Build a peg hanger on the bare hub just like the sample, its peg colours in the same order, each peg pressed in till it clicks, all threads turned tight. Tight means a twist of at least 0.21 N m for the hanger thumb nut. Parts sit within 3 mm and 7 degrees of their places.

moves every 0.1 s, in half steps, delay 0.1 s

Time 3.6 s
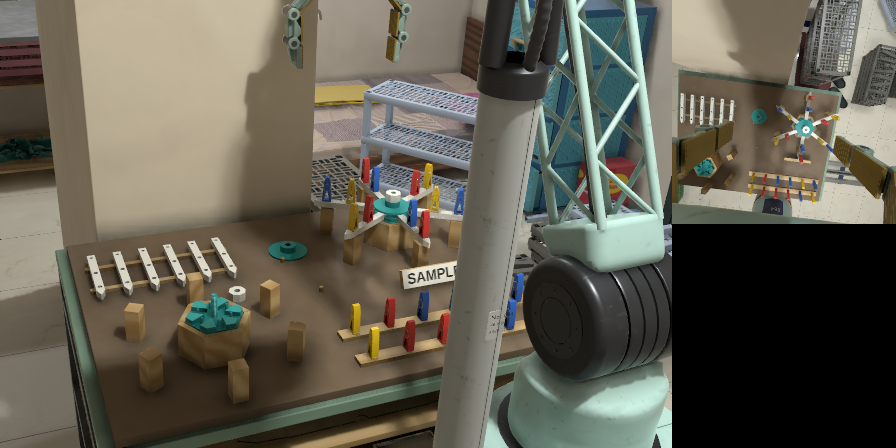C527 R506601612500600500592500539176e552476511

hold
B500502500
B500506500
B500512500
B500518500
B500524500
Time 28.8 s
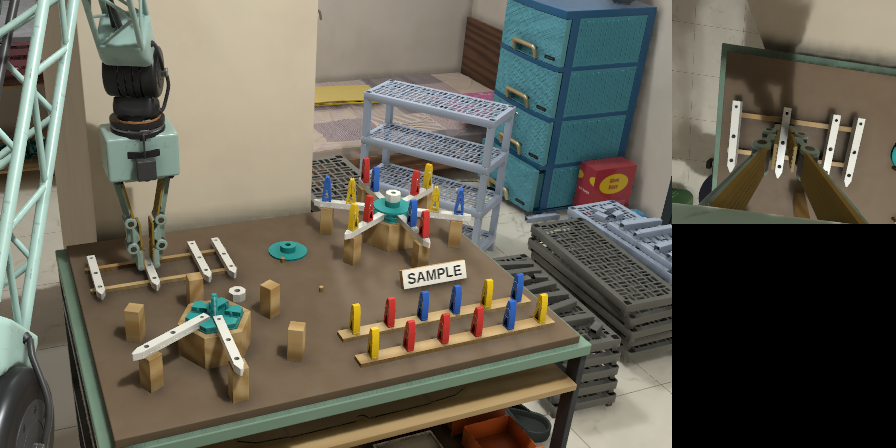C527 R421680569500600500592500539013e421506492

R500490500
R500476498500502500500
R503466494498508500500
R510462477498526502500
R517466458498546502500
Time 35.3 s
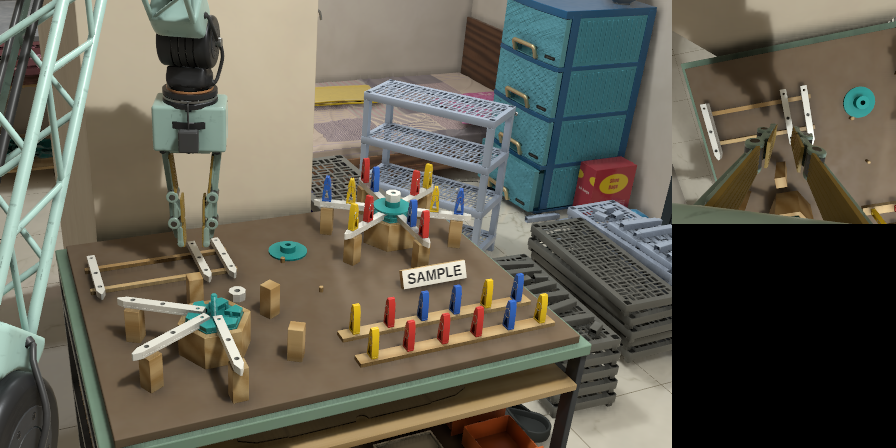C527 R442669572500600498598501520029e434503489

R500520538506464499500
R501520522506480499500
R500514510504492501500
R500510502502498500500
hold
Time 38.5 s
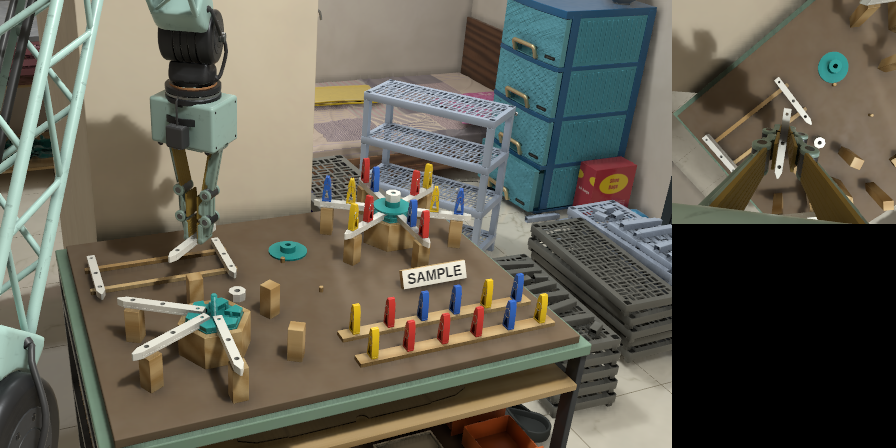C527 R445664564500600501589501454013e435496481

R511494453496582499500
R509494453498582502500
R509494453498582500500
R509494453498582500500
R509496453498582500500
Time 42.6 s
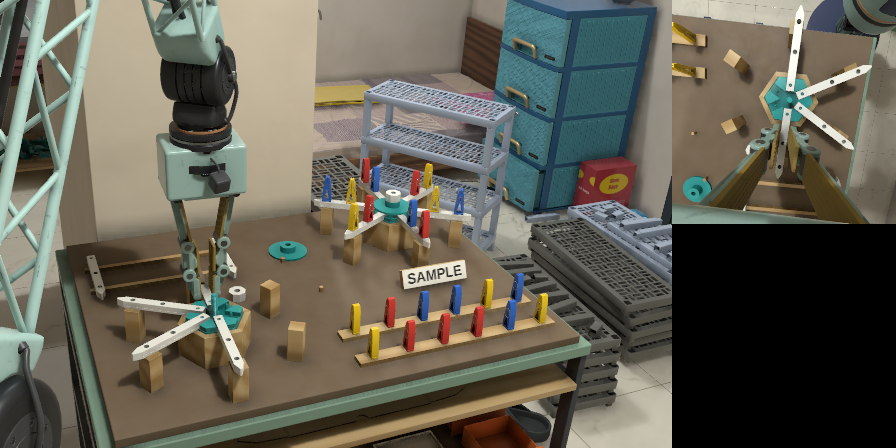C527 R453668527500600500407500464024e440484463

hold
R500492500
R500474500
R499460506500488500500
R499462520500464500500
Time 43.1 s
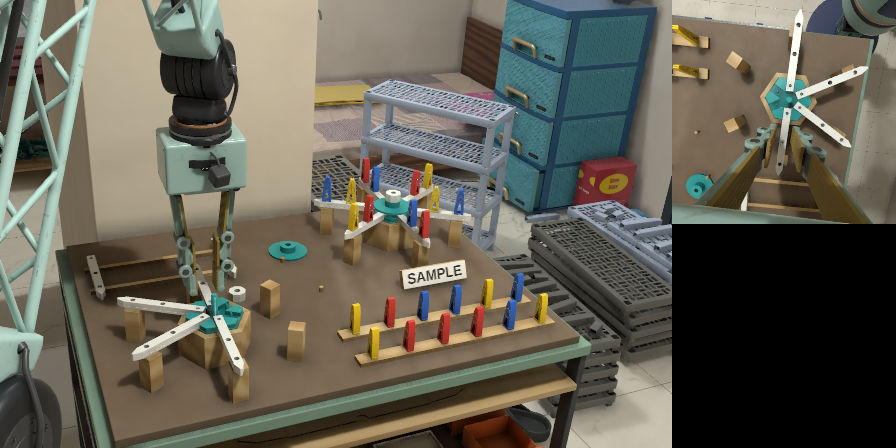C527 R453664527500600500407500463029e440483462

R500476536500442500500
R501492547500428500500
R500502553500420500500
R500506553500416500500
R500506551500418500500
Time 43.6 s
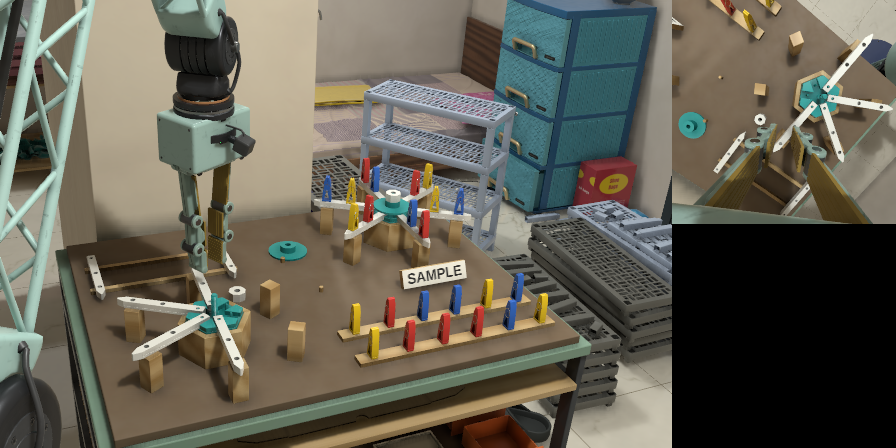C527 R453660538500600500446500416029e439484463

R500506551502418500500
R500504551502418500500
R500504551502418500500
R500506553502418500500
R498508550502418500500
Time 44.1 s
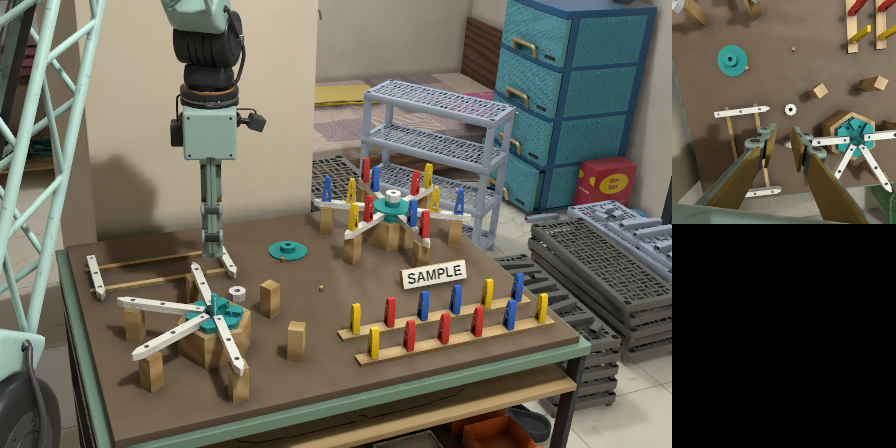C527 R453661552500600499521499402029e439490472

R498510550504418501500
R500512551504416501500
R500514551502418500500
R500516553502418498500
R500518551502418498500
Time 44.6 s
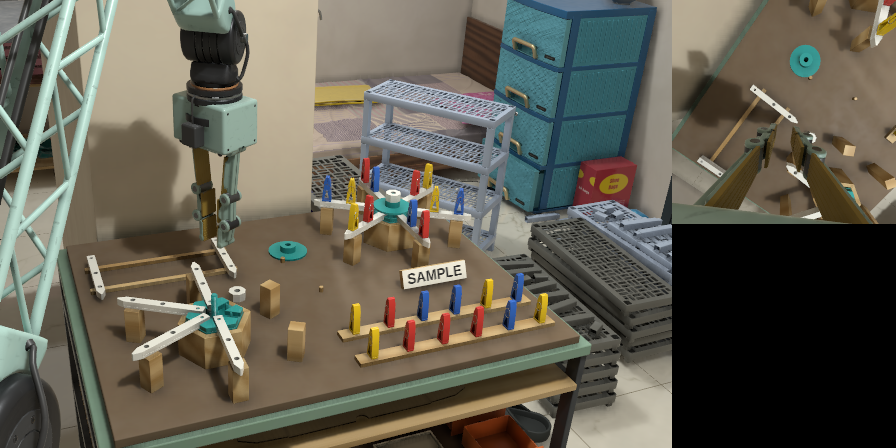C527 R453665567500600499588499453029e439499484

R500516551504418501500
R500516551504418501500
R501516547502424500500
R500518540502434500500
R500518528502452500500
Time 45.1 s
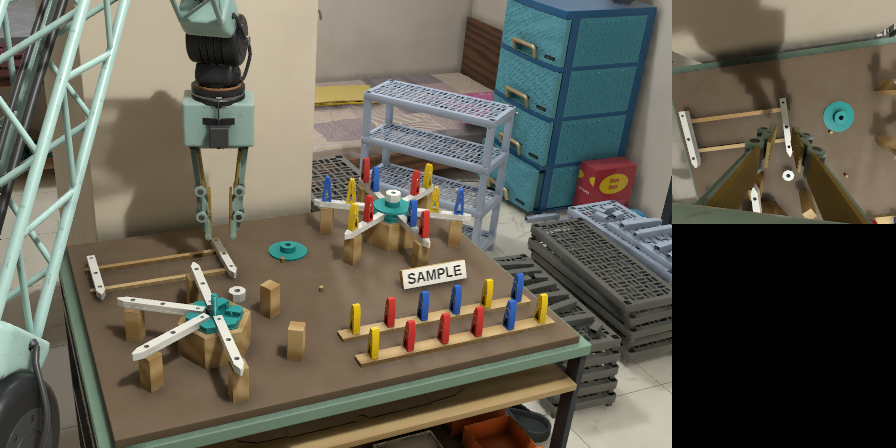C527 R453669580500600499597500525029e440507493

R500516516504470501500
R500516510504486499500
R501510504
R500506502502500500500
R500502498
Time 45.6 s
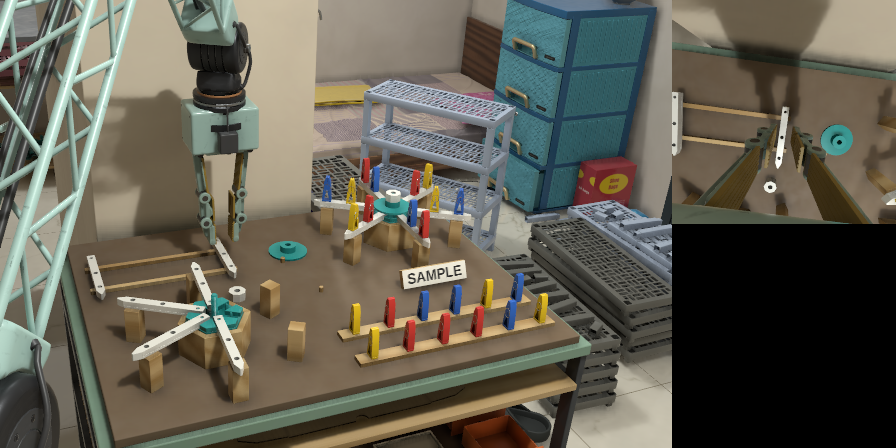C527 R453673583500600500592500539029e440510495

hold
hold
R500502500
R498516500
R498530500
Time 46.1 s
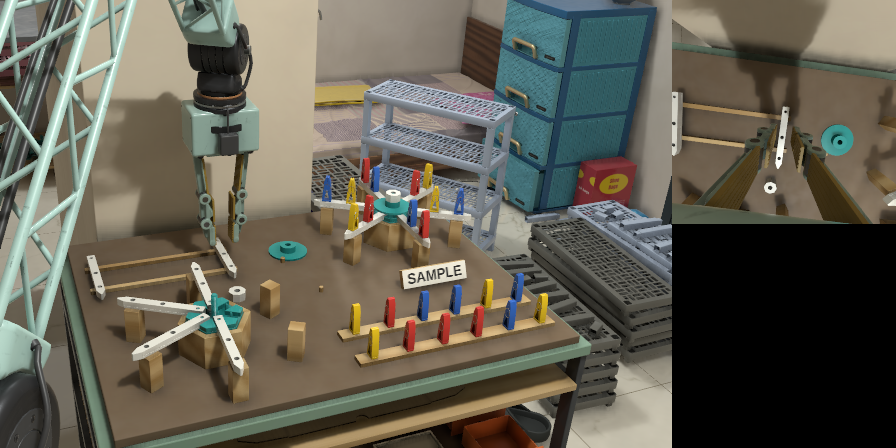C527 R453673582500600500592500539029e440510495

R498534500
R498526500
R500514500
R500508500500500500470
R500504500
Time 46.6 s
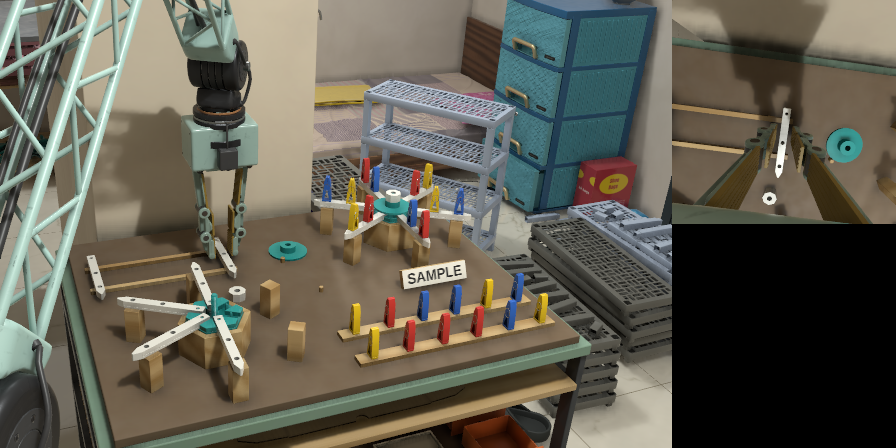C527 R452680582500600500592500538029e440513498

hold
hold
hold
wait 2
R500496500
R500490500500498500500
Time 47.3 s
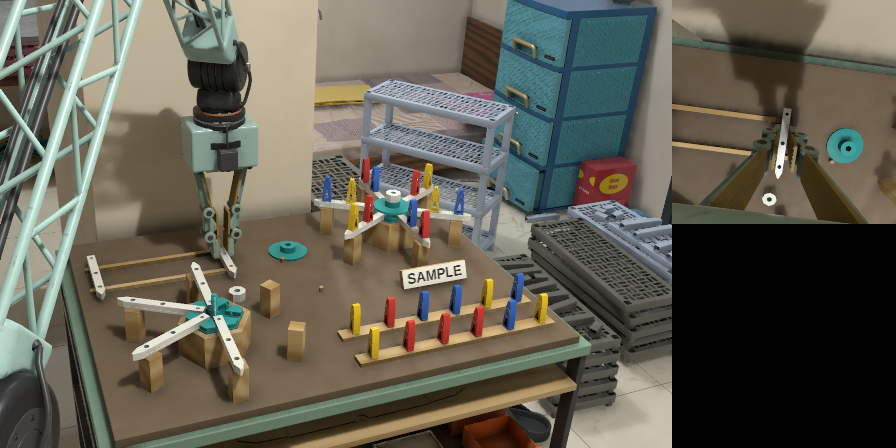C527 R452680582500600500592500538013e440513499

R500476498
R501466492500492500500
R506460475500474500500
R513460457498456500500
R517464440498440500500
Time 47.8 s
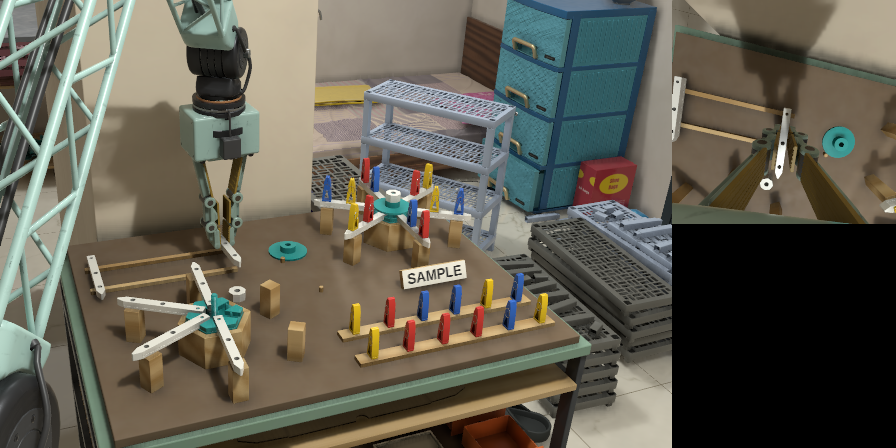C527 R453673579500600501586499551013e440508494

R521468430498428500500
R522470426498424500500
R522468426496426499500
R522474426496426499500
R522478426494424499500
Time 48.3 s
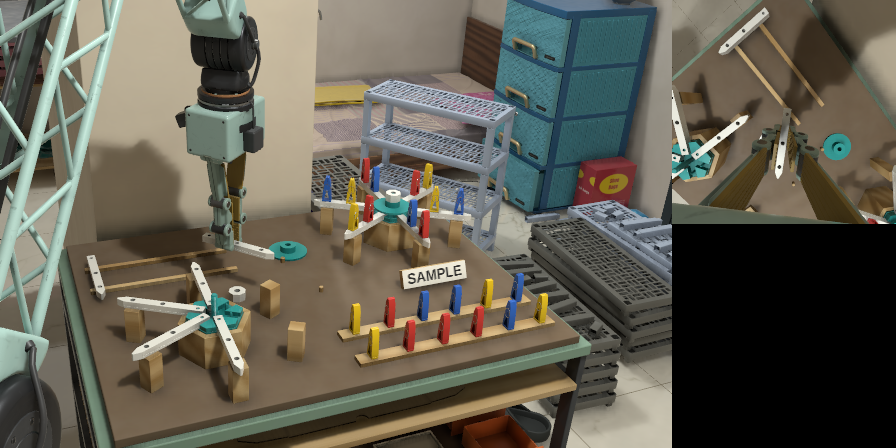C527 R459664560500600502534498594013e442496479

R519484428496426499500
R519488428496426499500
R522492426496426499500
R521492428496426499500
R521494428496426499500
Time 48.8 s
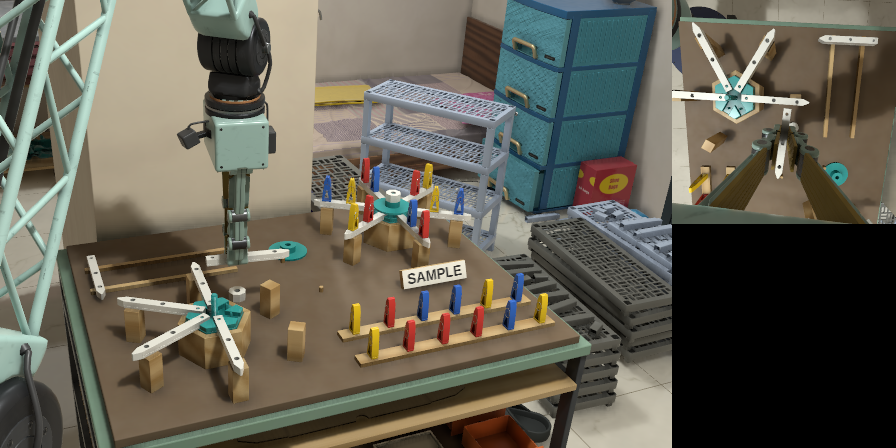C527 R464660540500600501464499593013e445487466

R518498436496434499500
R517502444498442498500
R512510461498458498500
R506518477496476499500
R504520490496490499500
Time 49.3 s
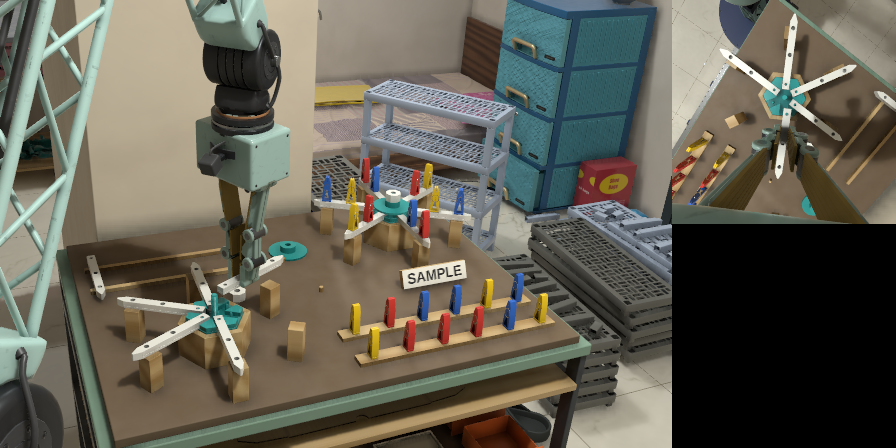C527 R469661525500600502422499563013e447482457

R501514496498496500500
R500506500
hold
hold
hold
hold
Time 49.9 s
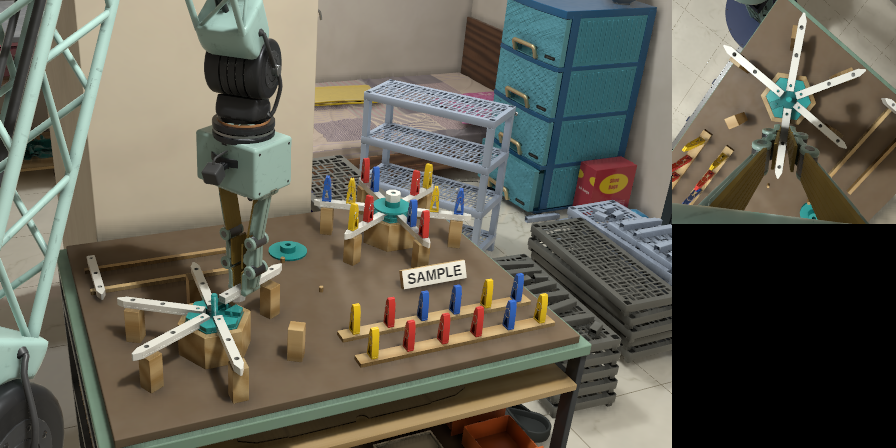C527 R469664525500600500420500560013e448483459

R500504500
R498508500
R498510500
R500510500
R502510498500502500500
R502510498500506500500
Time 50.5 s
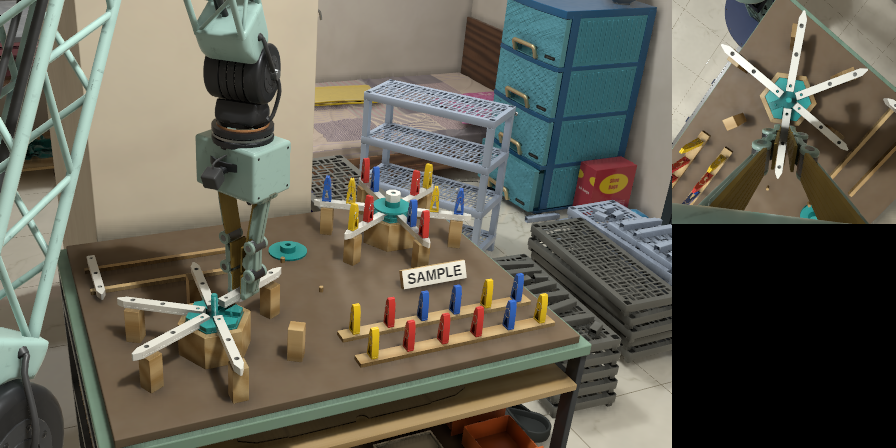C527 R469666524500600500420500560013e449484461

R502510498500508500500
R500510500
R500506500
hold
hold
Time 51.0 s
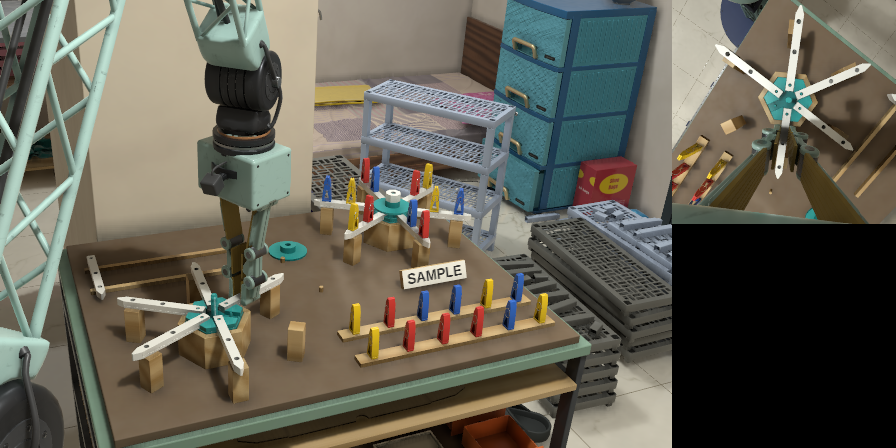C527 R469668524500600500423500563013e449485462

R500500500
hold
hold
hold
R500500500500500500516
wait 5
R500498500
R500484500
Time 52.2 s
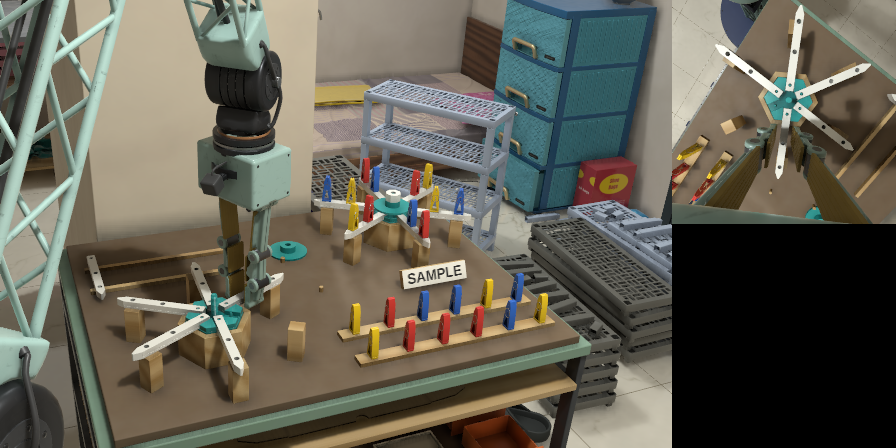C527 R469668524500600500423500563029e449485462

R498466502500502500500
R478460511500518500500
R456468524500536500500
R438486533500552500500
R427500537500562500500
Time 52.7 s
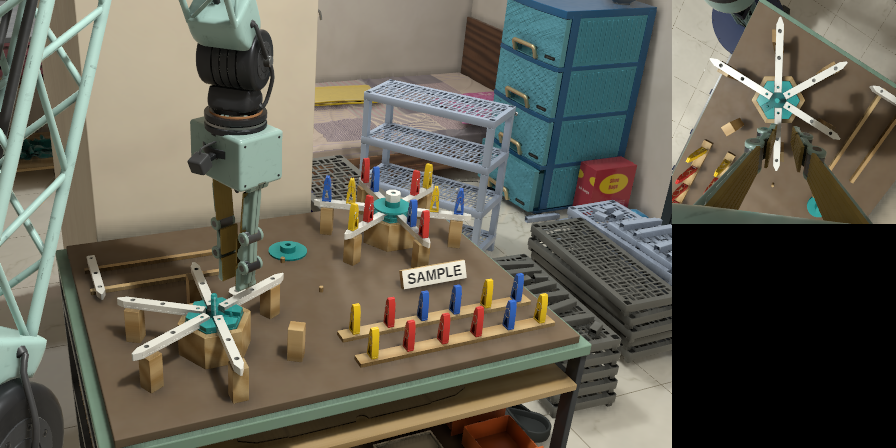C527 R464661527500600500432500573029e445482458

R423506541500564502500
R421504540500564502500
R423504541502566502500
R423508543502566502500
R423510539502566502500
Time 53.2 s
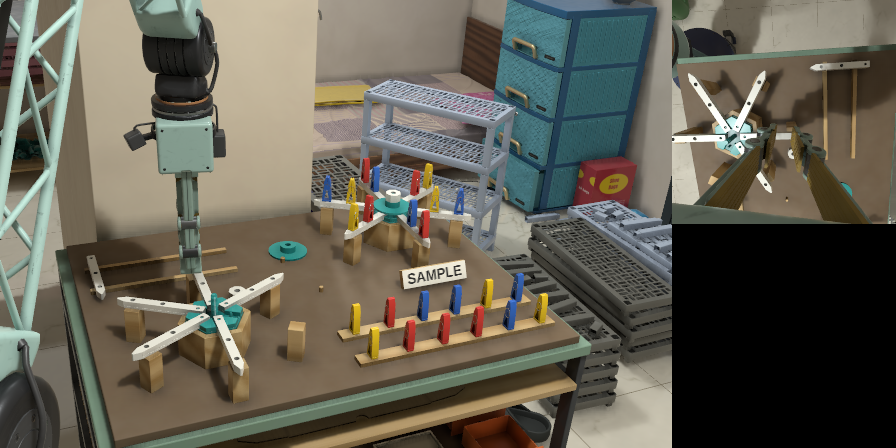C527 R444661537501600499486501599029e434484464

R421512540502566502500
R421512540504564503500
R423518543503564505500
R423520541503566505500
R423518543504568503500
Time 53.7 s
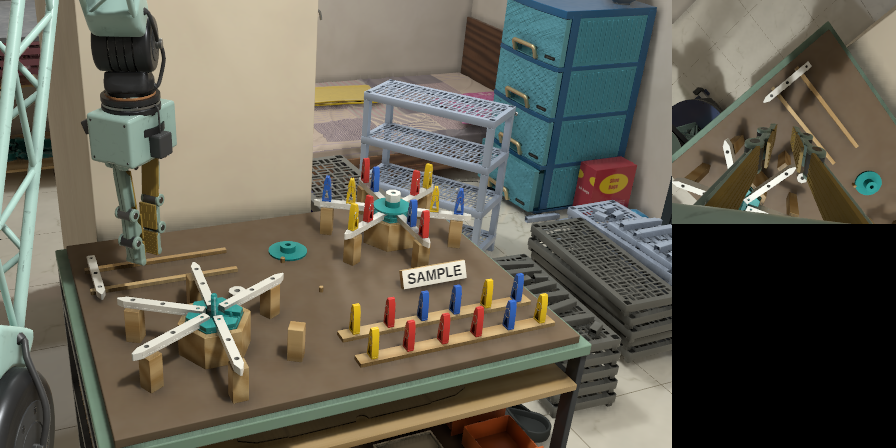C527 R423664548502600499547500588029e422489473

R421518540502566502500
R427520537501560504500
R441520531503550505500
R458518522504536503500
R476518514502522502500
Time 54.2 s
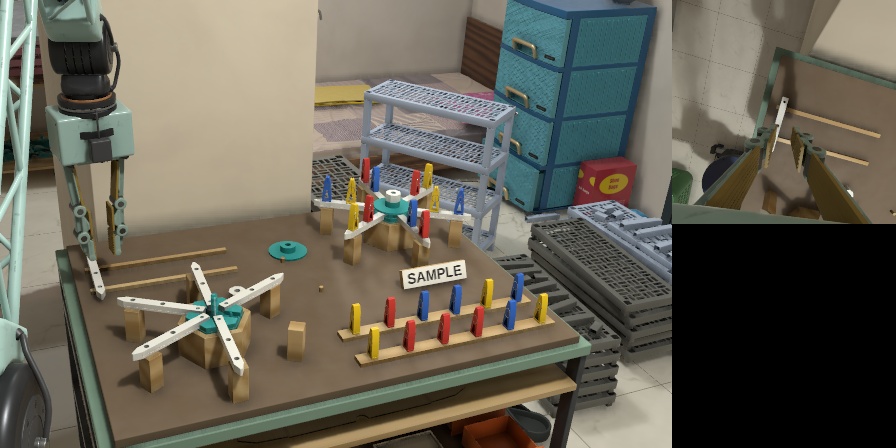C527 R403670558501600499588499548029e411496481

R489516506
R498510502502502502500
R500504500
R502504500502500502500
hold
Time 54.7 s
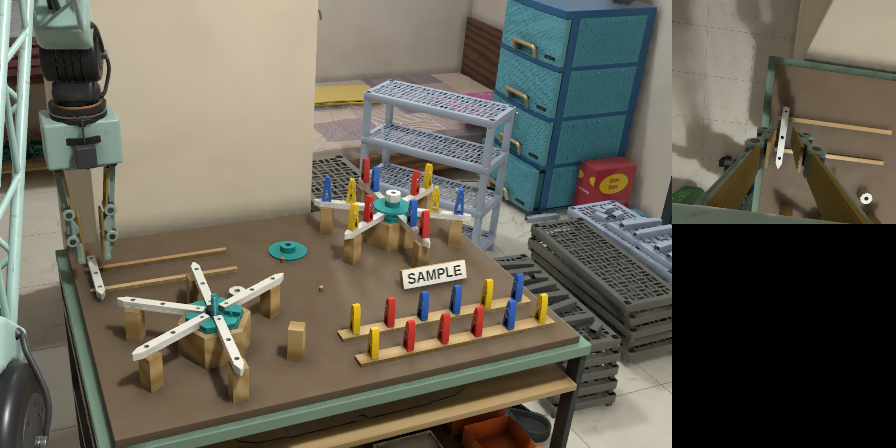C527 R399673560501600500592499539029e409499484

hold
R498514500
R498528500
R498534500
R500526498
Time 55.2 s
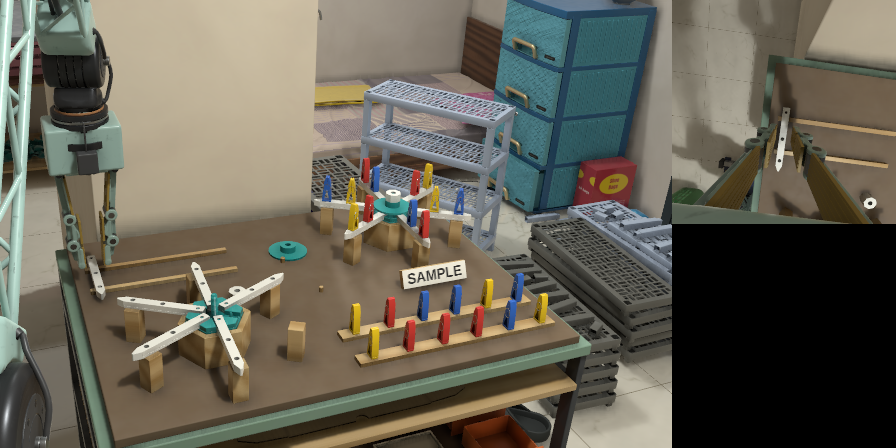C527 R399677560500600500592500539029e409501487

R500516500
R500508500500500500471
R500502500
hold
hold
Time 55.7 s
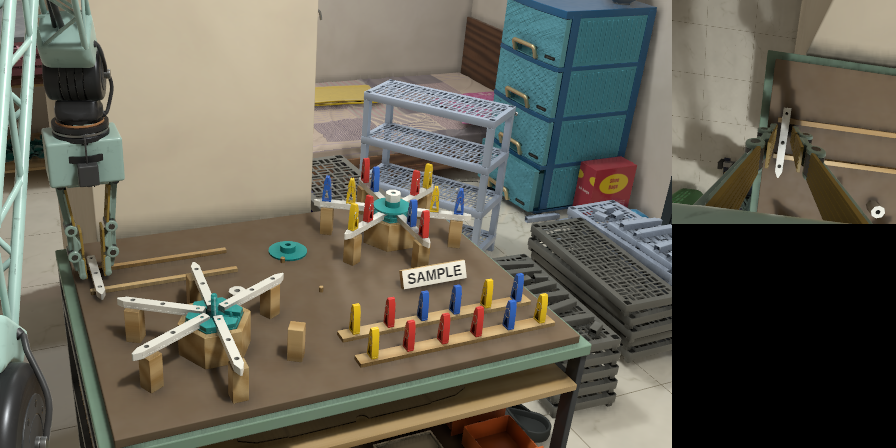C527 R399680560500600500592500539016e409503488

hold
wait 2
R500496500
R500490500
R502478498
R509466493500496500500
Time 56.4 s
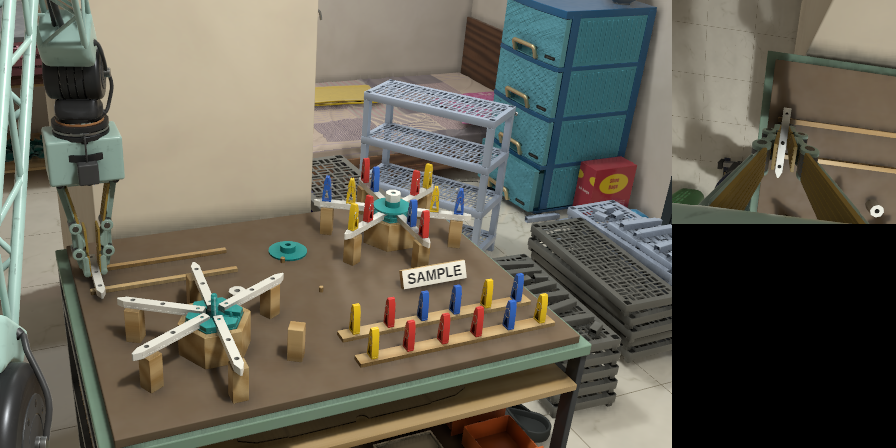C527 R399679560500600500592500539013e409502488

R532456479500488500500
R554454462500478500500
R577454447500470500500
R590456439498464500500
R597458436496462499500
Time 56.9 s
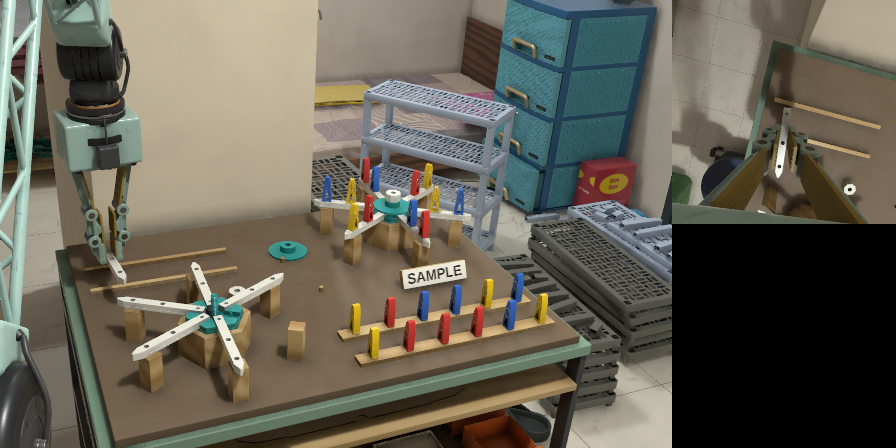C527 R410668552499600502585500553013e416492476

R597460434496462497500
R597460434497464495500
R597462434497462495500
R600470432495460495500
R601480433495462495500
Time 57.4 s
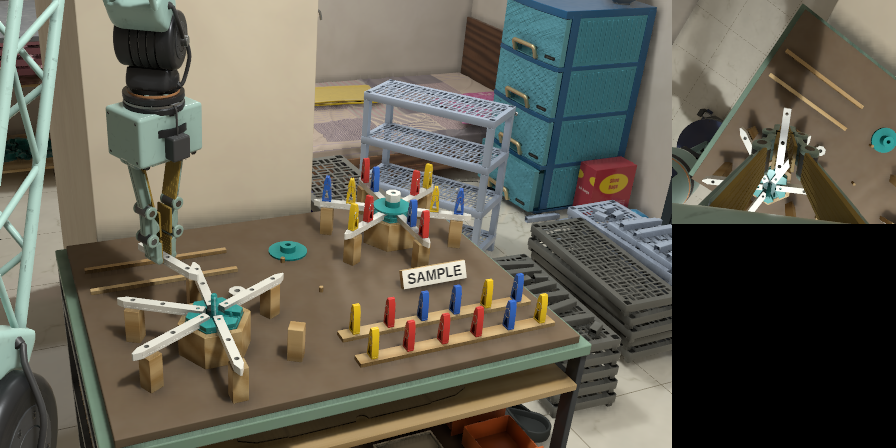C527 R437657535498600502561499580013e431481459

R601488433497462495500
R602494431497460495500
R600498432497460495500
R595504438497464495500
R572522450497472495500
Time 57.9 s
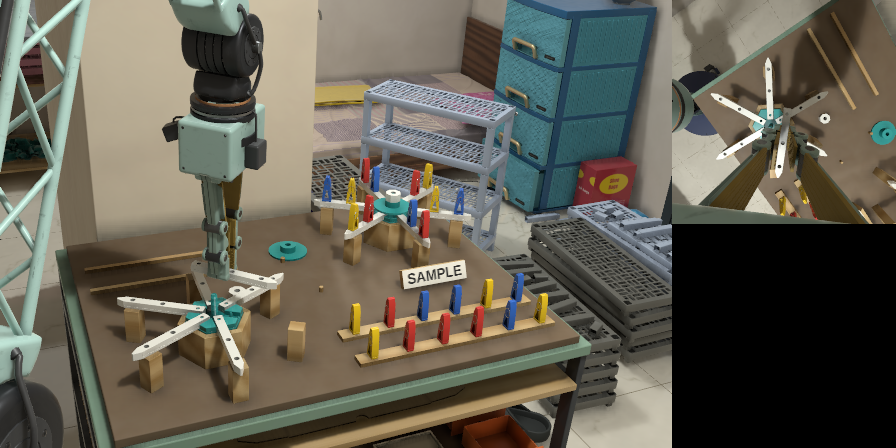C527 R464654517498600502527499596013e444476446

R545540469497482493500
R520546487495492493500
R507536497
R500524502
R500512500
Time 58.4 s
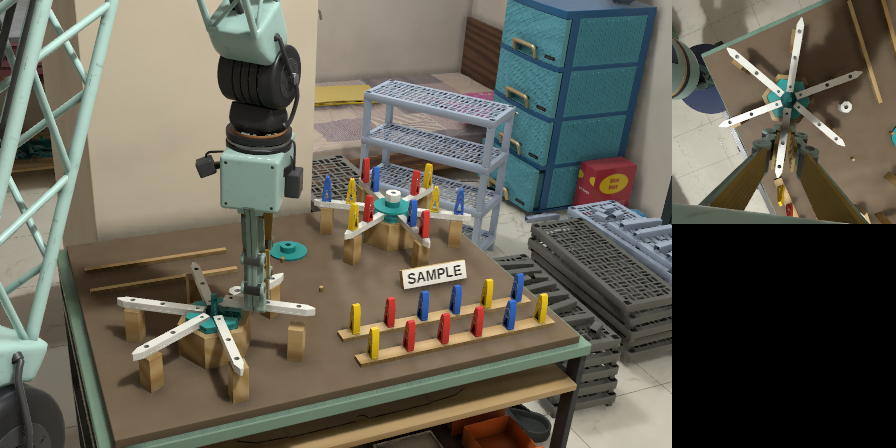C527 R475662509499600500513500599013e452479450

hold
R500502500
hold
hold
R500502500
R500506502
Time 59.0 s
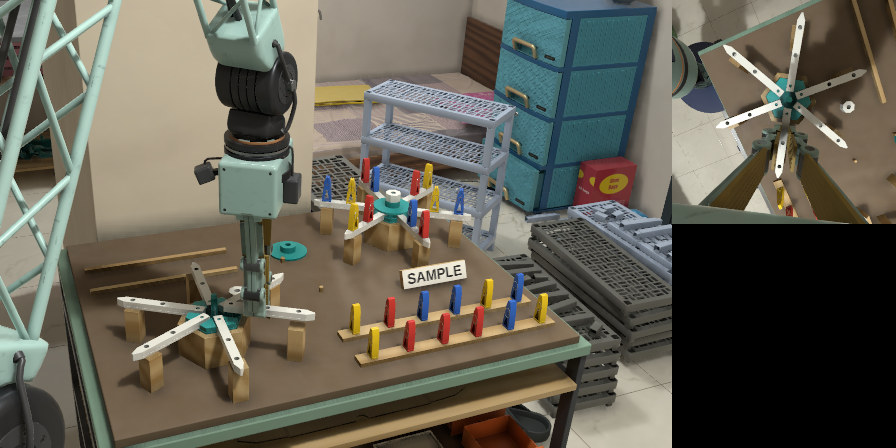C527 R475664509500600500513500599013e452480451

R500510502
R500510500
R500508498
R500508498502504500500
R500510498502506500500
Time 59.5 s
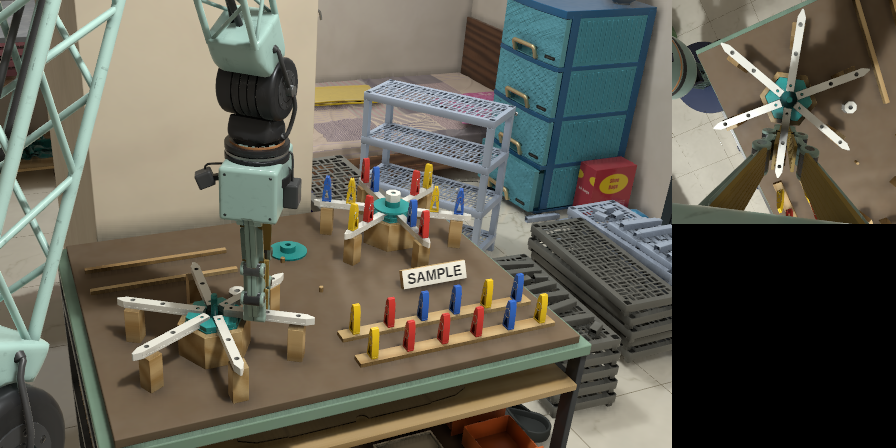C527 R475666509500600500513500599013e452481453

R500510498500504500500
R498506500500502500500
hold
hold
R500504500500500500516
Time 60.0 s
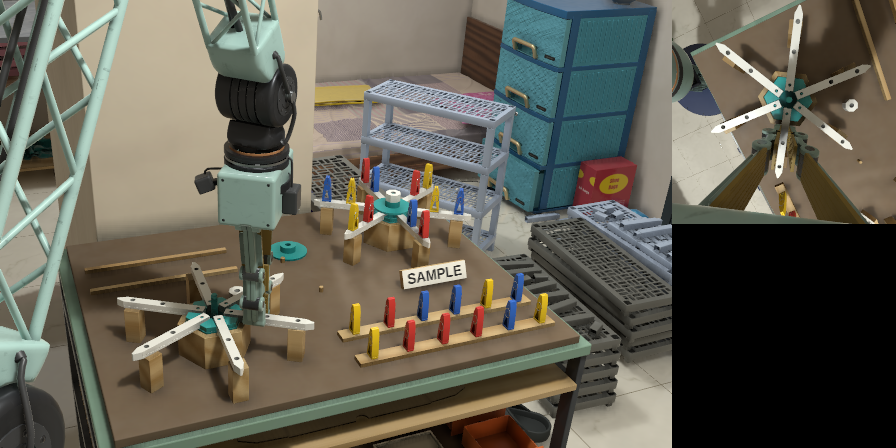C527 R475668509500600501516499599013e453481454

hold
hold
hold
hold
hold
R500496500
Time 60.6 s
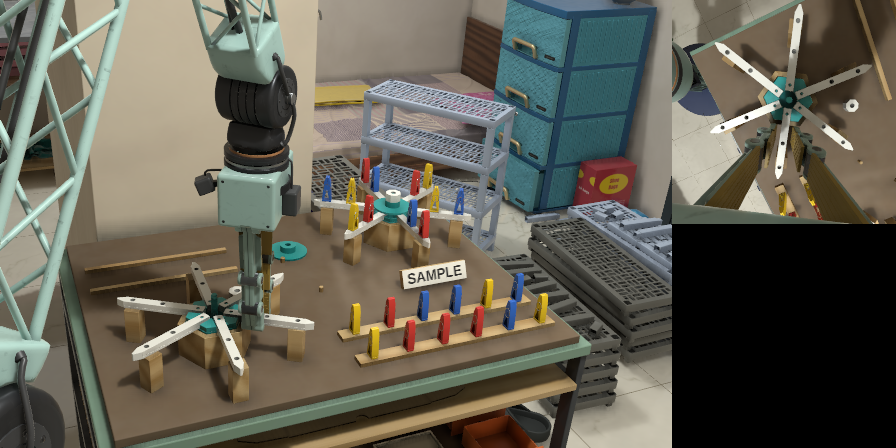C527 R475668509500600500516499599029e453481454

R500480500
R501464504
R504460529500492500500
R507468560498482500520
R508486590498472502500
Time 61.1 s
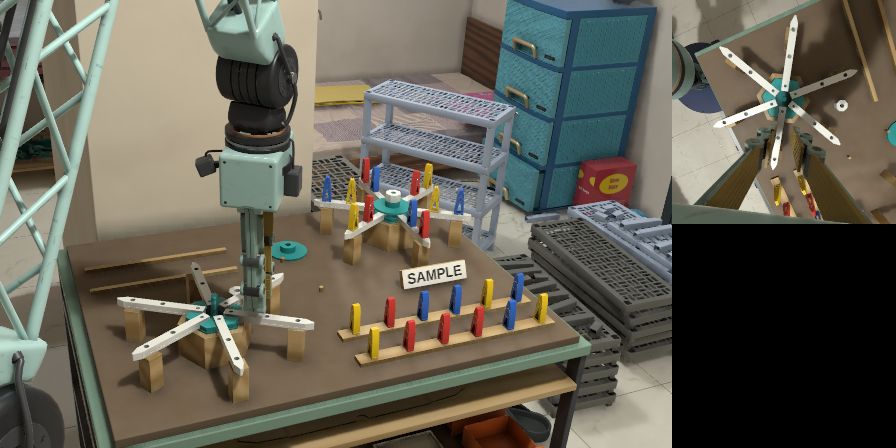C527 R476661513500600501512499599029e451479450

R511500611500466502500
R513508623500464500500
R511508623502464498500
R511510623504464499500
R511514623504464501500
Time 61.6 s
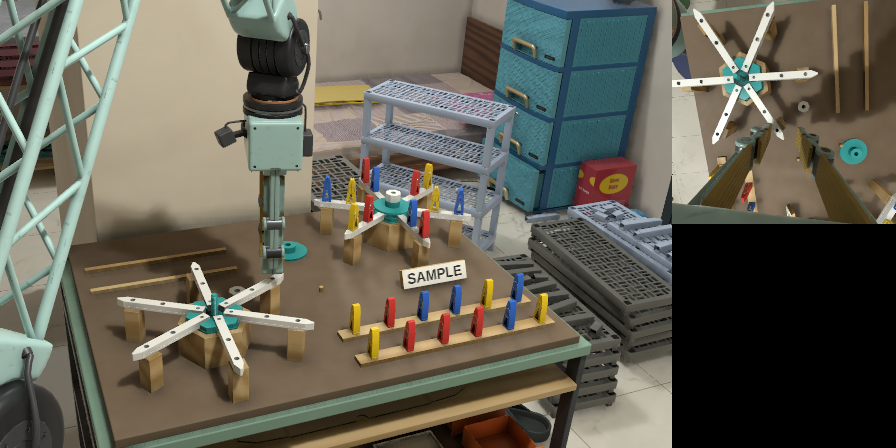C527 R479661547500600498477502597049e453491471

R511520623504464501500
R514526622506464501500
R512530619506464499500
R511534615506466499500
R508534602506470499500
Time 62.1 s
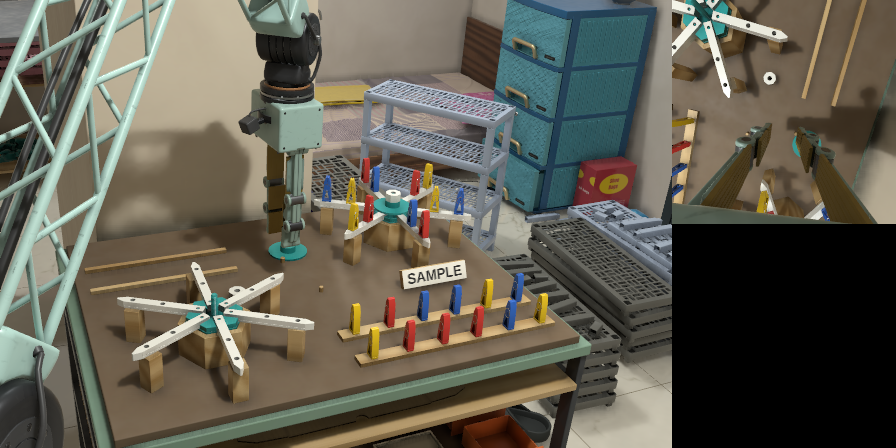C527 R481666576499600497449502586049e455506488

R510530582506476499500
R506526556506484499500
R505522533506490499500
R502518514
R501510504
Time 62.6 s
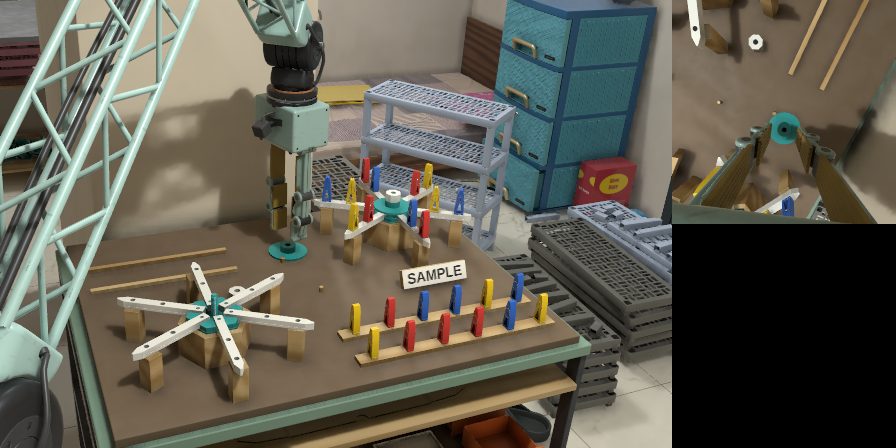C527 R483673592500600498435501576049e457520501

R500504500
hold
hold
hold
R500502498500490500500
